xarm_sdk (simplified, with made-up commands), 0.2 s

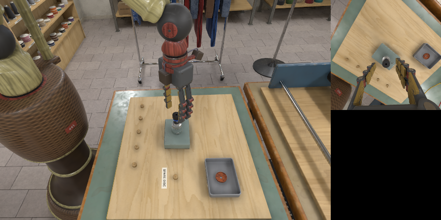R 667 98 152, 0 0 -100, 90 -43 0, 65. Camera 864 -331 623, -34 62 -71, 90 43 -6
arm.set_servo_cartesian([667.4, 98.4, 151.5, -179.9, 0.1, 64.6])
arm.set_gripper_position(416)

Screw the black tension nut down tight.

arm.set_servo_cartesian([666.5, 98.7, 188.4, -180.0, 0.1, 64.7])
arm.set_gripper_position(644)
